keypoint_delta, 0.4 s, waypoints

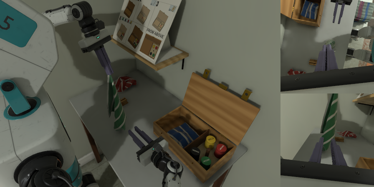R -67 676 539, -58 10 81, 81 0 58, 23. L -159 444 688, 28 94 -19, -57 0 -82, 1. Base. Camera 818, -4 64 77, 100 5 0

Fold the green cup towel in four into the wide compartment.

R493506510 L502497495514501519502501515
